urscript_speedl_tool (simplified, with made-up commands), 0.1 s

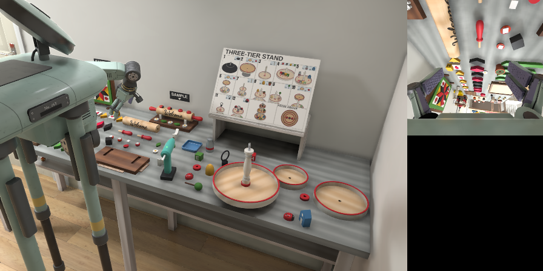R -391 674 1455, -36 88 30, -44 12 -89, 120. Base. Camera 816, 1 49 87, 100 -1 0

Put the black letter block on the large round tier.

speedl(in_tool([0.005, 0.028, 0.004, -0.09, 0.09, 0.23]), a=5)
rq_move(85)
set_base([0.000, 0.000, 0.00])
